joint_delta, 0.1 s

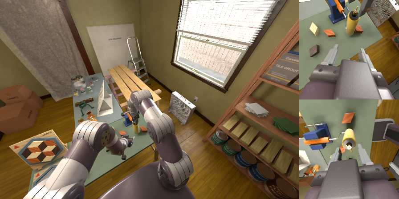R joints 1 50 19 73 0 37 83, 544 -197 1065, 2 0 -100, -100 -10 -2, 53. L joints -39 30 45 100 1 -35 -1, 414 -91 1066, 52 -40 -76, -62 -79 -1, 66. Torso joints 932. Base. Camera 16 -43 1814, 64 -37 -68, -50 -86 0

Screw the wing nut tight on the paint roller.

R499403533588497432502515 L499499501501501499499500 B500500500
